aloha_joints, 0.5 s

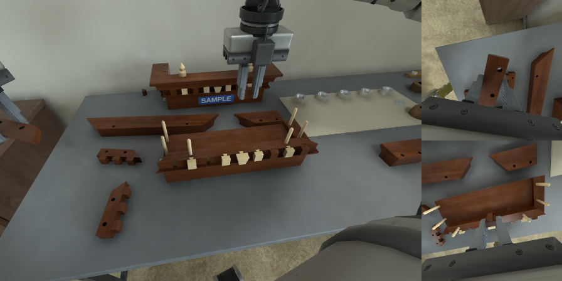R joints 119 57 -102 109 -72 96 67, 401 -250 1016, 0 0 -100, -26 -97 0, 19. L joints 113 39 -106 84 -72 91 93, 502 216 999, 0 0 -100, 78 -63 0, 35. Torso joints 352. Base. Head -24 46. Camera 114 -33 1226, 64 -28 -72, -41 -91 0
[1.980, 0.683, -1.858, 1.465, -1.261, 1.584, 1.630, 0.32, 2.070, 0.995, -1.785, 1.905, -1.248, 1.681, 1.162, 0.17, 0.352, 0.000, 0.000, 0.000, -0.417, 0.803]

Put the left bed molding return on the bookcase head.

[1.924, 0.443, -1.802, 1.496, -1.247, 1.524, 1.390, 0.00, 2.069, 0.996, -1.785, 1.906, -1.249, 1.680, 1.162, 0.00, 0.352, 0.000, 0.000, 0.000, -0.416, 0.803]
